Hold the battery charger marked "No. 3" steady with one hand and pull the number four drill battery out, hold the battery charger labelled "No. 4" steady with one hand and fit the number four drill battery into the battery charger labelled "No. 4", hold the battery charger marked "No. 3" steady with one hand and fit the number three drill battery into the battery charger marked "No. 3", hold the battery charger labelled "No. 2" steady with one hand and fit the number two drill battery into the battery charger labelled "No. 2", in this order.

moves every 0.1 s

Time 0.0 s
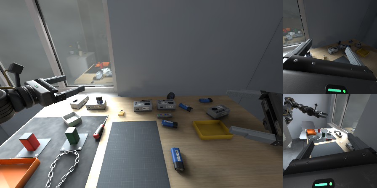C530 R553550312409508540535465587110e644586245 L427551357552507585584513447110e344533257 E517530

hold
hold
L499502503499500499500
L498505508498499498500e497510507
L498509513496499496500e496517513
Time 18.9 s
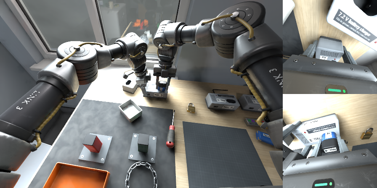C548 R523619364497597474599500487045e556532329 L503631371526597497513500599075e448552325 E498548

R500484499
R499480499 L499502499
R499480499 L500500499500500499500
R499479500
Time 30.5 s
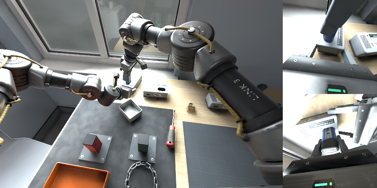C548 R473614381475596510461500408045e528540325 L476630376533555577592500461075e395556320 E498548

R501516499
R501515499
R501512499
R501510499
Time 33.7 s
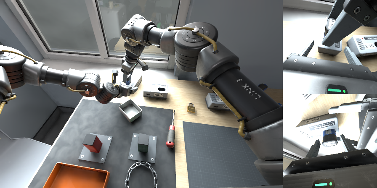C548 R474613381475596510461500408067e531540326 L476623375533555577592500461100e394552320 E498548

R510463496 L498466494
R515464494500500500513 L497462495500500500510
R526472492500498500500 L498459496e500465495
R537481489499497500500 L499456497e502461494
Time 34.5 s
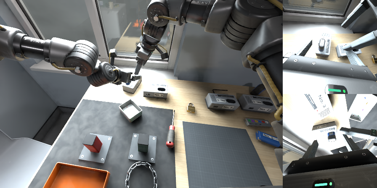C548 R492593375470595511462498407081e559525327 L479597371533556576591502458110e397528318 E498548

R498502499500498499500 L500503499499501499500
R498504499 L500506499
hold
hold
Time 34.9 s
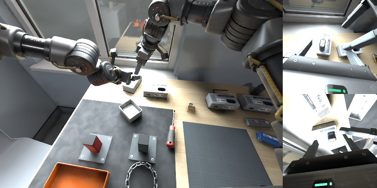C548 R492594374470595510462497407080e560526327 L479597370534557575590502458110e398529317 E498548

hold
R500499501
R500497502
R501490504 L500500500500500499500
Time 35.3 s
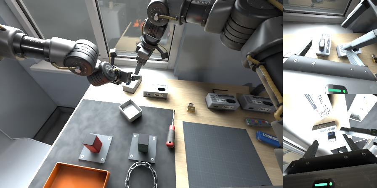C548 R492593375471595510464498407080e559525327 L479598370534557575591501458110e397529317 E498548

R502483505
R508479505501499500500
R518479503
R532486497500498499500
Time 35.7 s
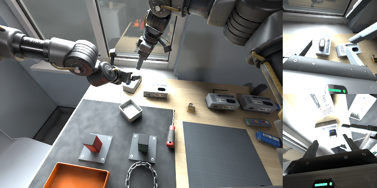C548 R496586376471595510465499406080e560521325 L479598370535556575591500458110e397530317 E498548

R544495491500496499500
R552503486500495499500e552497493
R557507483500495499500
R557510482500494498500
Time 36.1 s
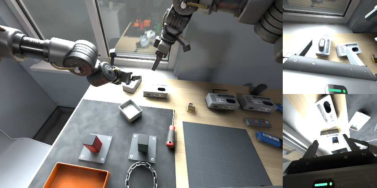C548 R515586372472595509470500405080e579519322 L479598370535556575591501458110e397530317 E498548

R557511482500494498500
R556510482500494498500e550503482 L500500500
R557510482499495498500e546497478
R556510482499494498500e543496476
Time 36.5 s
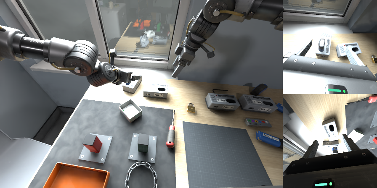C548 R537590365473596507478501402080e600520316 L479598370535557575591501458110e397530317 E498548

R557510482500494499500e542500475
R557510482500494499500
R557510482500495499500
R556509482500495498500
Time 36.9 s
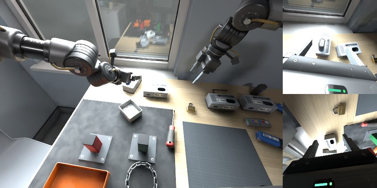C548 R560594358474596505486502401080e617522305 L479598370535557575591501458110e397530317 E498548

R556510482500494498500
R557510482499494498500
R555510482499494499500e527507473
R551509484500495499500e523505474
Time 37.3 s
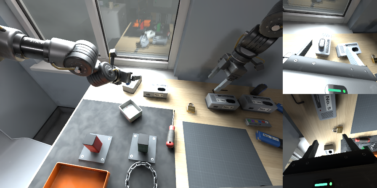C548 R583598350475597503494502400080e629526294 L479598370535556575591501458110e397530317 E498548

R543508486500496499500
R529505491500497498500
R516502495
R506500499
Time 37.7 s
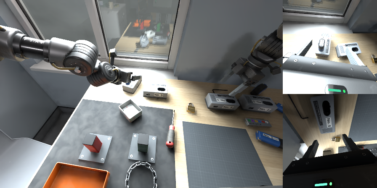C548 R595601346476597502499502400080e635527288 L479598370535556575591501458110e397530317 E498548

R502500499
R500500499500500500500
hold
R500500500
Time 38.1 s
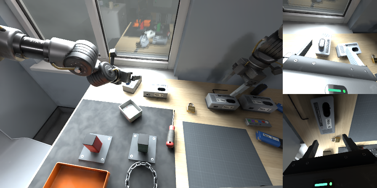C548 R596601346477597502499502400080e635528288 L479598370535556575591501458110e397530317 E498548

B499500496
B496500485
B491500469
R502500498 L502499498 B486501453
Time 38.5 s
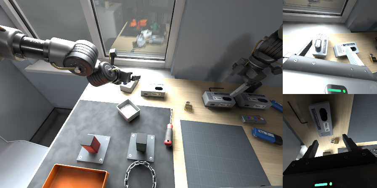C548 R596601346477597502499502400080e636528287 L479598370535557575591500458110e397530317 E498548

R503499497 L503498498 B483501440
B481501432
R501499499 L501500500 B479501429
B479501428
